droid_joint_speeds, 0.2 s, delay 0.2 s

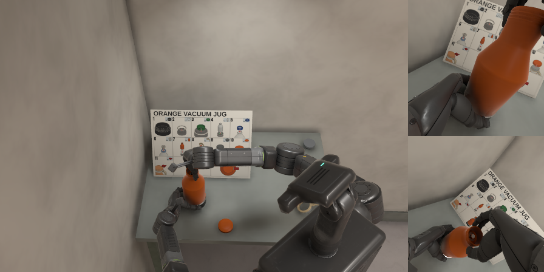R joints 66 12 -65 83 26 -97 74, 571 -48 203, -1 0 -100, 94 -35 -1, 48, tips 14 15 124, 24 78 126, 6 78 125, -10 41 56, -22 41 51. L joints 41 9 -47 46 97 -34 -8, 572 -37 24, -16 -79 -59, -98 21 0, 84, tips 16 2 125, 24 -98 126, 6 -98 126, -10 -43 56, -22 -42 51. Torso joints 375. Base. Camera -180 473 1418, 53 -41 -74, -65 -76 -4

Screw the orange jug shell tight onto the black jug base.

[0.01, 0.32, 0.10, -0.14, 1.13, 0.95, -2.11, 0.42, 0.000, 0.000, 0.000, -0.005, 0.000, 0.000, 0.000, -0.005, 0.000, 0.000, 0.000, 0.000, 0.000, -0.001, 0.009, 0.00, 0.00, 0.00, -0.01, 0.00, 0.00, 0.00, 0.28, 0.000, 0.000, 0.000, 0.000, 0.000, 0.000, 0.000, 0.000, 0.000, 0.000, 0.000, 0.000, 0.000, 0.000, 0.000, 0.000, 0.000, 0.000, 0.00]
